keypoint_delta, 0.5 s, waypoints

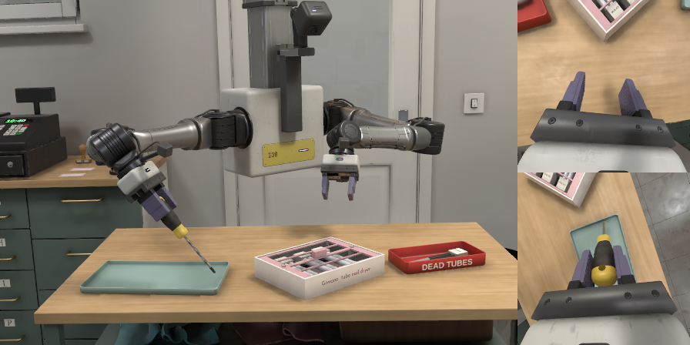R -212 324 1262, 59 80 -12, -26 5 -97, 31. L 194 370 1555, -18 76 -62, -96 0 28, 56. Base. Camera 496, -1 19 98, 100 3 0

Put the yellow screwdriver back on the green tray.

R423562500519481503533477509 L500500500 B500500500
